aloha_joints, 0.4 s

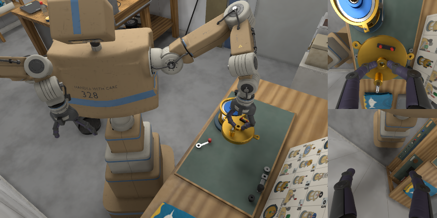R joints 134 13 -95 121 -70 38 114, 265 -101 286, 0 0 -100, 0 100 0, 126, tips 0 -74 146, 0 74 147. L joints 16 122 -23 120 -68 23 -8, 220 537 208, 0 0 -100, 53 85 0, 20, tips 0 18 145, 0 -19 145. Torso joints 485. Base. Camera 824 284 999, -68 -5 -74, 2 100 -8
[0.276, 2.132, -0.405, 2.094, -1.189, 0.404, -0.144, 0.16, 0.000, 0.018, 0.145, 0.000, -0.019, 0.145, 2.344, 0.222, -1.656, 2.120, -1.218, 0.659, 1.988, 1.00, 0.000, -0.074, 0.146, 0.000, 0.074, 0.147, 0.485, 0.000, 0.000, 0.000]

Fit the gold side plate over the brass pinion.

[0.622, 2.388, -0.740, 2.210, -1.172, 0.525, -1.019, 0.04, 0.000, -0.010, 0.130, 0.000, 0.021, 0.120, 2.345, 0.223, -1.656, 2.122, -1.218, 0.658, 1.988, 1.00, 0.000, -0.074, 0.146, 0.000, 0.074, 0.147, 0.485, 0.000, 0.000, 0.000]
